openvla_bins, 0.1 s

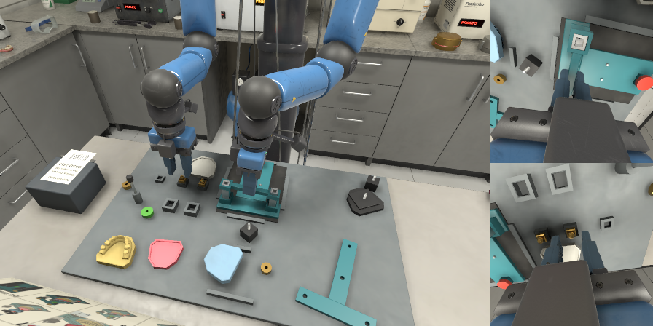R -163 16 714, 0 73 68, -98 -15 16, 32. L 12 54 647, -6 76 65, 22 -62 75, 11. Base. Camera 1445, -1 -73 -68

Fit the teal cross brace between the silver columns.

128 128 128 128 128 128 88 128 132 131 130 131 125 0 128 128 128
